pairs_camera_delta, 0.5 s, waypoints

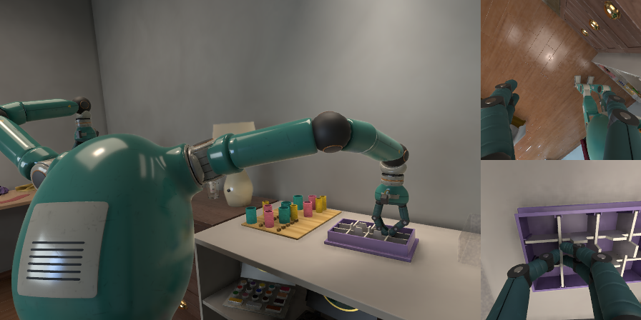R 453 216 859, 2 99 16, -78 -8 62, 0, tips 0 -7 144, 12 7 145, -12 7 146. L -634 8 1182, 7 99 12, 98 -5 -18, 126, tips 0 75 145, 12 -74 147, -12 -74 147. Base. Camera 404, -7 -99 -12

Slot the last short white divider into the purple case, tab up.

R: position x=+0 y=-5 z=-1 rotation rx=-0.2 ry=+0.1 rz=+0.2 grip=+5 thumb thumb_x=+0 thumb_y=-5 thumb_z=+0 index index_x=+0 index_y=+4 index_z=+1 middle middle_x=+0 middle_y=+4 middle_z=+1 | L: position x=+2 y=-1 z=+0 rotation rx=+0.0 ry=+0.0 rz=+0.1 | base forward=+0 left=+0 turn_left=+0.0
